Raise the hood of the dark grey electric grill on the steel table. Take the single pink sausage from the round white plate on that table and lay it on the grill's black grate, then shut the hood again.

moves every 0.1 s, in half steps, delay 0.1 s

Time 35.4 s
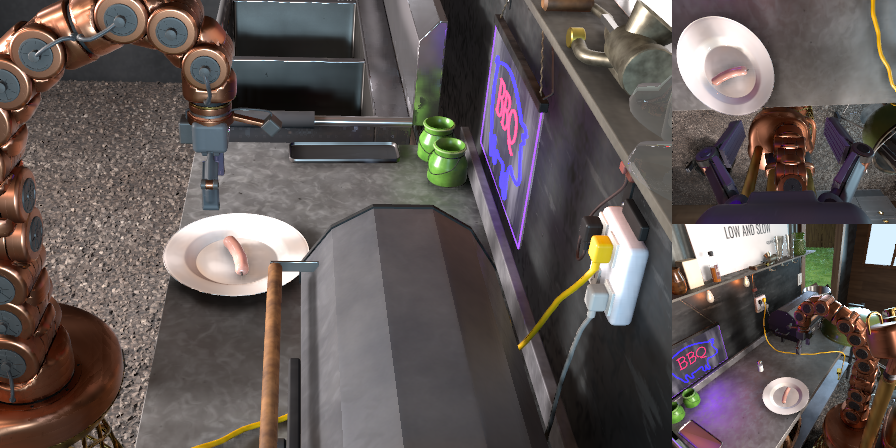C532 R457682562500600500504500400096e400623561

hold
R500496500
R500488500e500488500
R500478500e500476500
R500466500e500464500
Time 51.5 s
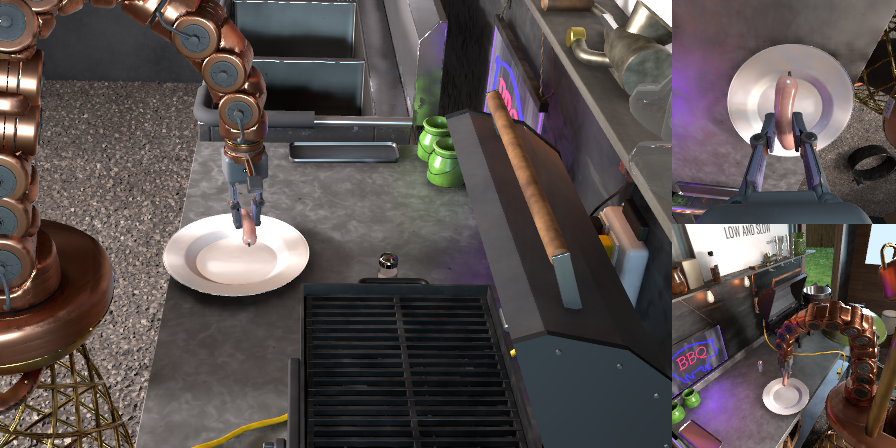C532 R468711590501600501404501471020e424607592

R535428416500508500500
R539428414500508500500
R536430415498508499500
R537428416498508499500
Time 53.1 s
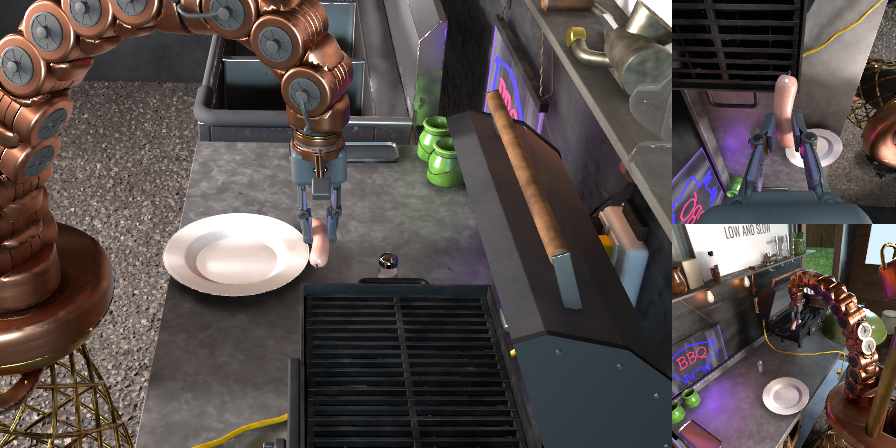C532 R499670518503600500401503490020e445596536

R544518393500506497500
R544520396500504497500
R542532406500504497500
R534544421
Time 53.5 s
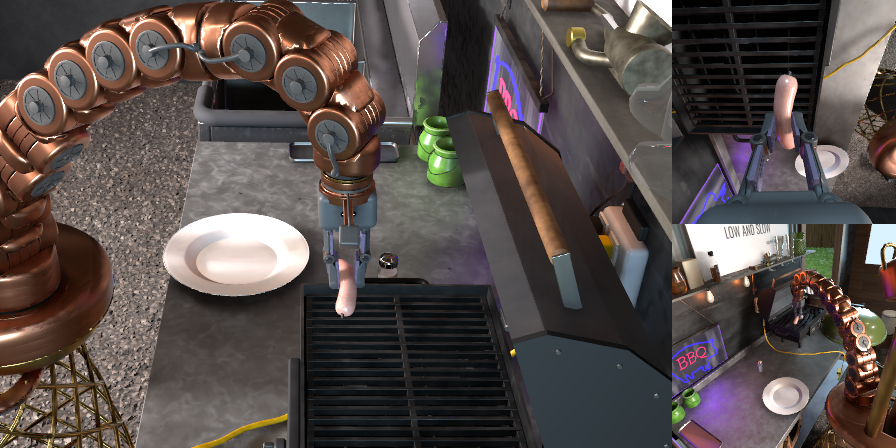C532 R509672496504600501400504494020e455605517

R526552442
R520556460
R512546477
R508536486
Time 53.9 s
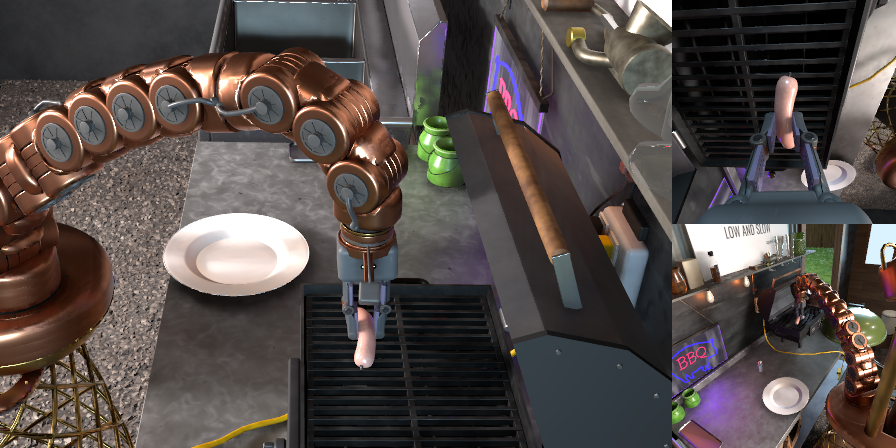C532 R516682480504600501400504495020e461616506

R502522494
R501512498498502499518
hold
hold
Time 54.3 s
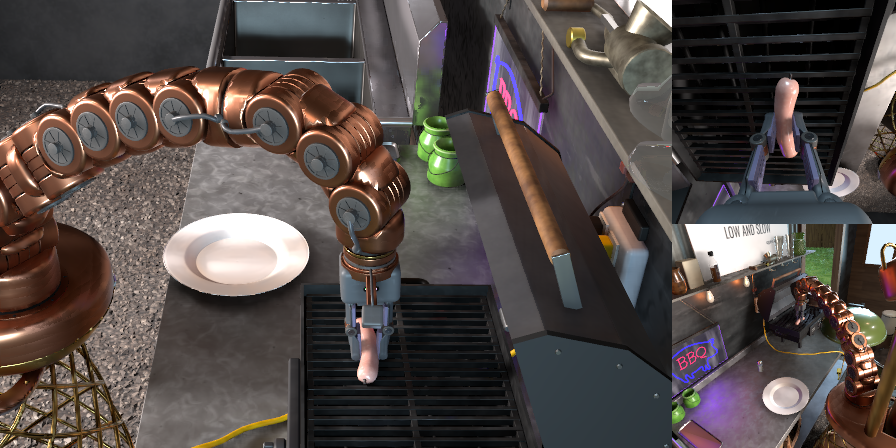C532 R516687478505600501400505496021e462618505

R500500500
hold
hold
hold
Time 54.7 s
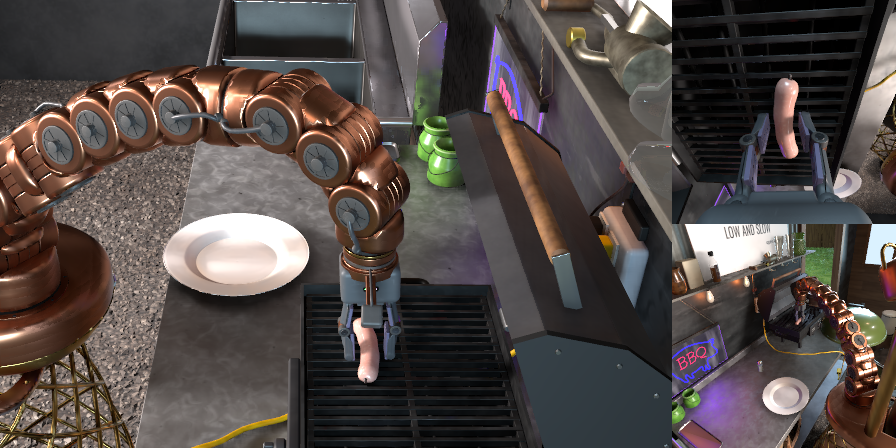C532 R517687478505600500400505496038e462618506

hold
R500470500
R499440502501500496500
R502416504501500486500
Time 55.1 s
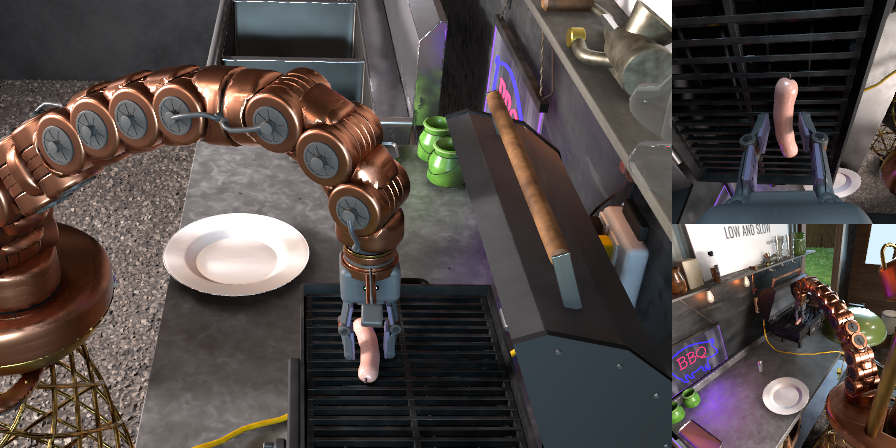C532 R517686478505600500400505496038e462617506

R505410506501500476500
R510406510502500467500
R513408512503498462500
R517410510502500460500
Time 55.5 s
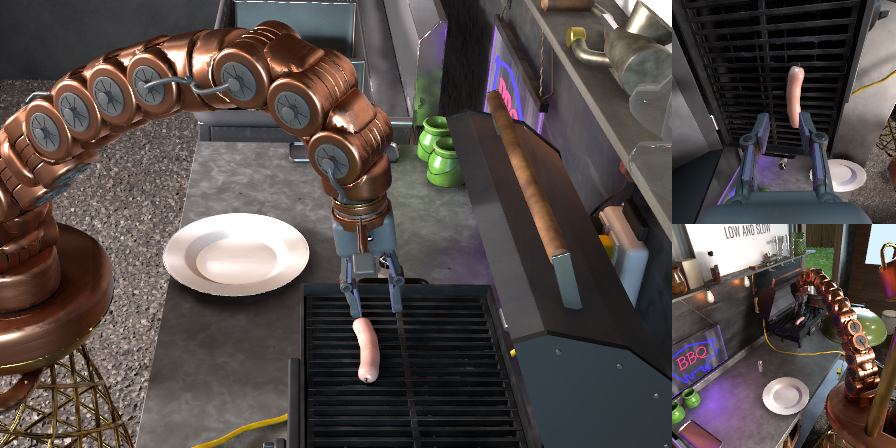C532 R518667480521598501402521496038e453607507

R514410511501500461500
R515410513501500458500
R514408511501500458500
R513410512502500460500
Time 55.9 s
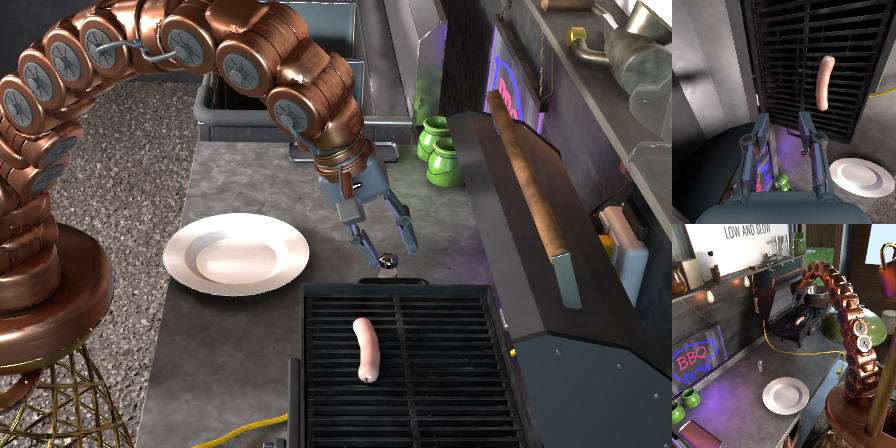C532 R521649482548588502412548496038e440597510

R514408511502500460500
R516410512502500460500
R519412511501500461500
R530412510500500463500
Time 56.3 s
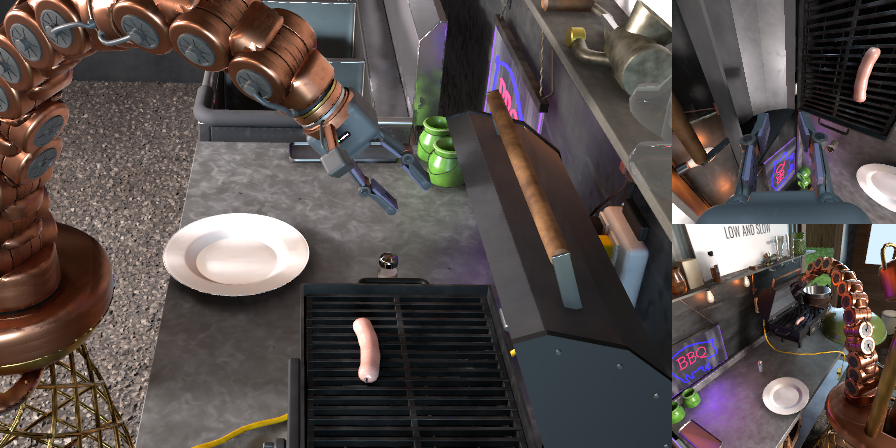C532 R524630484571571504429571497038e428591511

R541418508501500466500
R552430506501500471500
R555438506501500476500
R550456502500500483500
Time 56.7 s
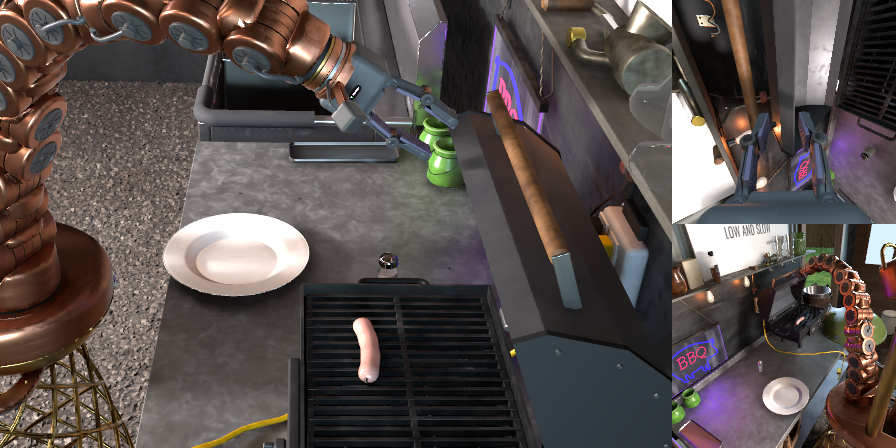C532 R532612486585552504448585498038e426590511

R539470501499502487500
R520484500
hold
hold
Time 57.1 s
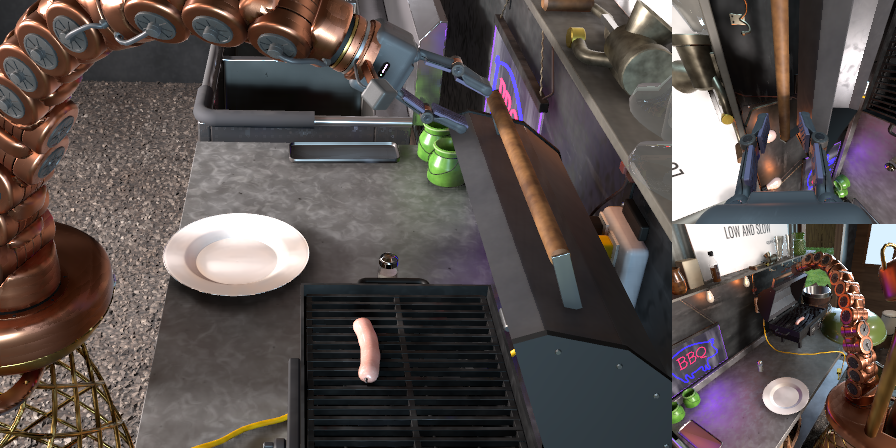C532 R540605487589545504455589498038e432592511

hold
hold
hold
R526516502
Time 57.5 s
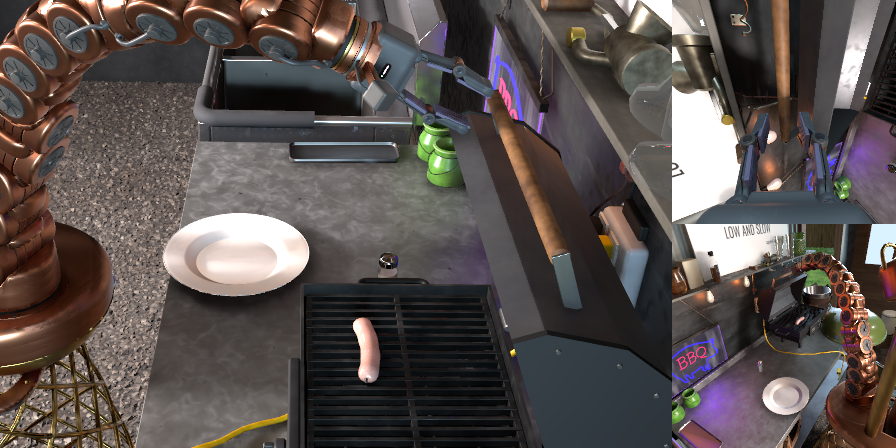C532 R540605487590544504456590498038e432592511

R549530501
R559536504
R548524503501500498475
R530512503
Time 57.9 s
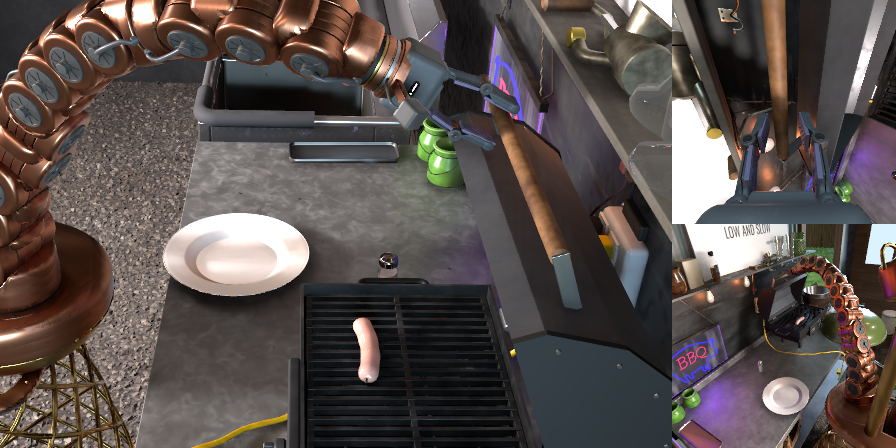C532 R549611487589545504455589498038e440596511

R516510499
R504502501498500499500
hold
R502504501
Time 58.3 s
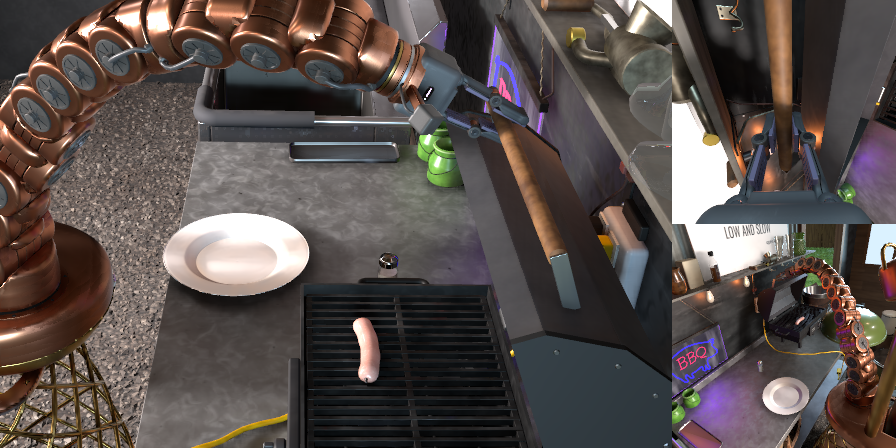C532 R552612487590544504456590498017e444599511

hold
hold
R481508499
R460514498500500503500
R432524497
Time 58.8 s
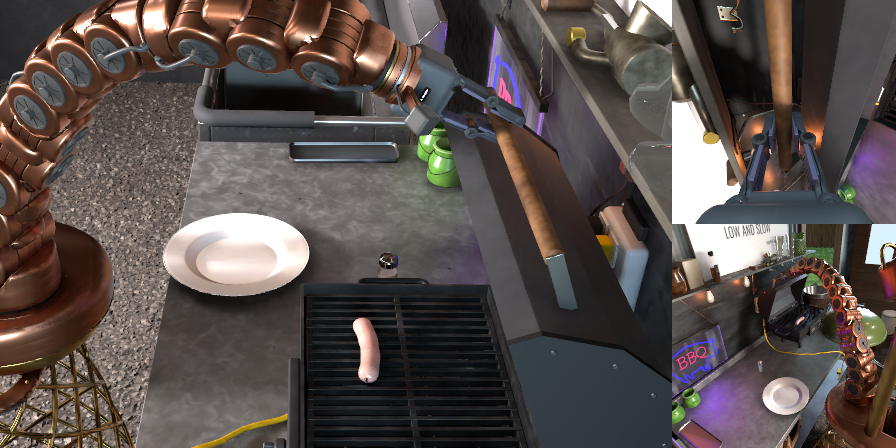C532 R550612487590543504457590498018e442598511

R420532498
R406542496500498507500e410472501
R405550494e411480499
R405558494500498510500e413492493
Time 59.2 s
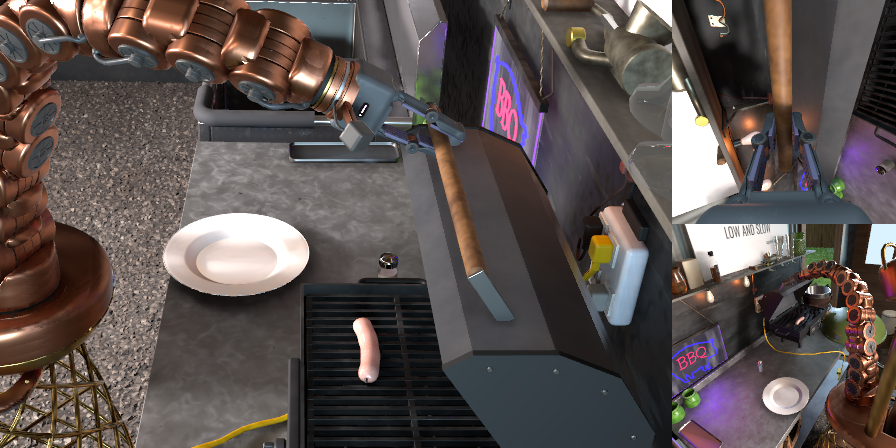C532 R532618486590544503456590498018e425592511

R409564495500498507505
R416568495500500507500
R418574494500500507500
R425580494500498507500
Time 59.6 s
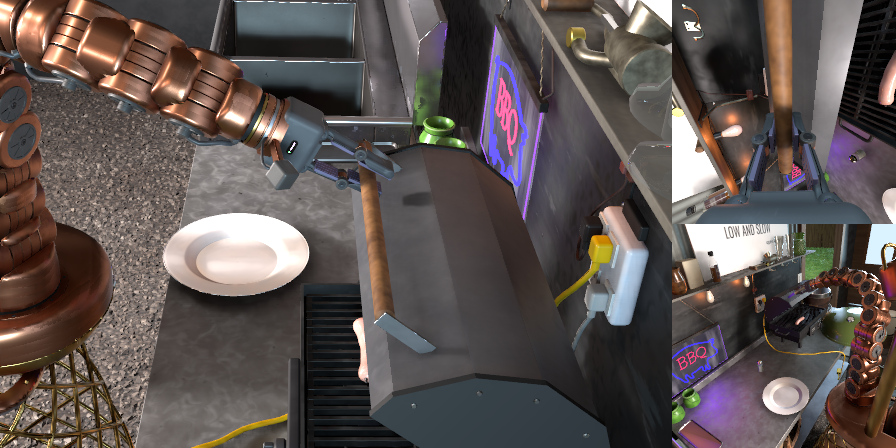C532 R513632486588547503453588498017e405593509

R428584494500498507500
R435586494500498507500
R442590494500500507500
R446596495500500507500
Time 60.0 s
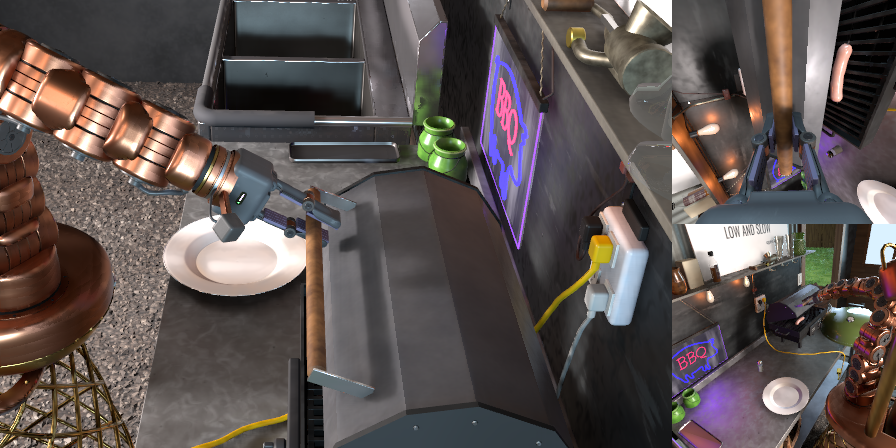C532 R499649485587549504451587498017e391599504

R454594496500500507500
R464586495
R474572495501498506500
R482554497
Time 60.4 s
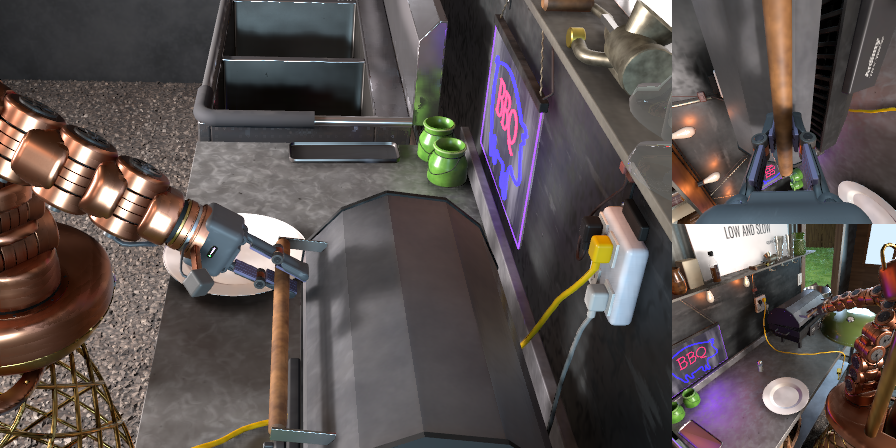C532 R490668485586551503449586498017e384610498

R487536498499500504500
R492520497
R494510498
hold
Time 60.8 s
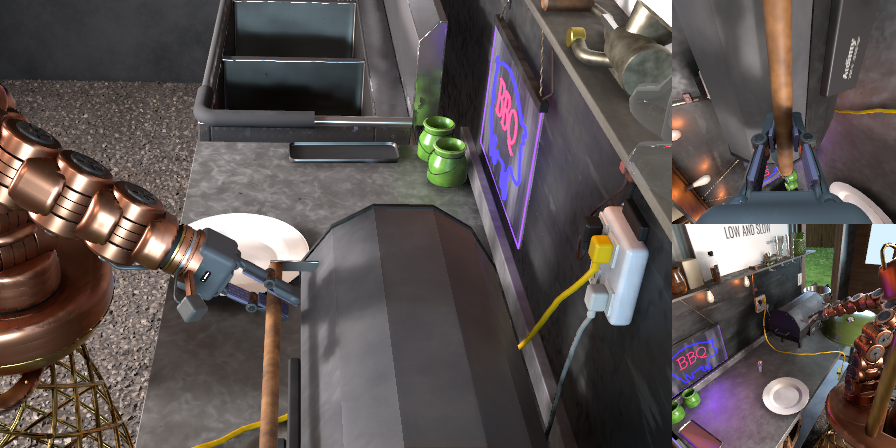C532 R488676485585552504448585498018e382615494

hold
R497500498499500502522
hold
R498500499
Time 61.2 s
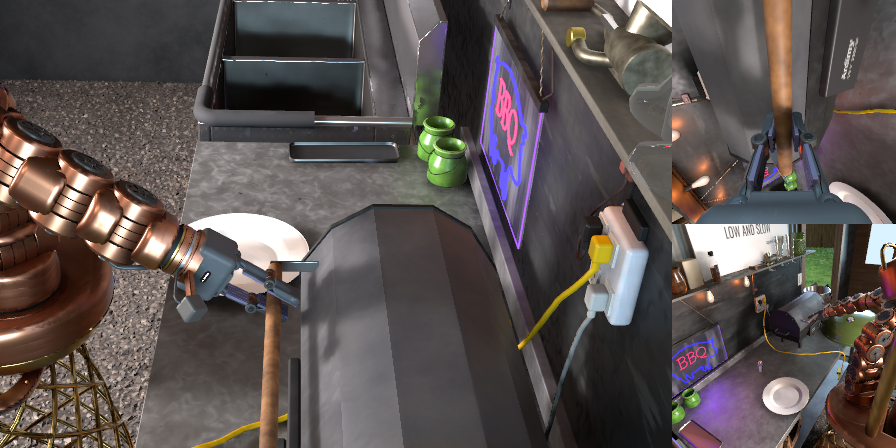C532 R488676484585553504447585498020e383615494

hold
hold
hold
R487492501500500500515
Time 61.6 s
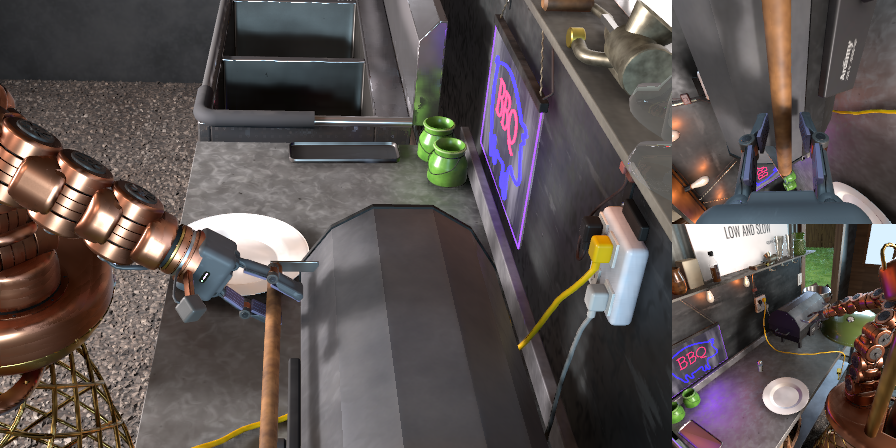C532 R488676484585553504447585498040e383615495

R466478499
R442462497500500500540
R427452498500500500540
R427456498502498501540
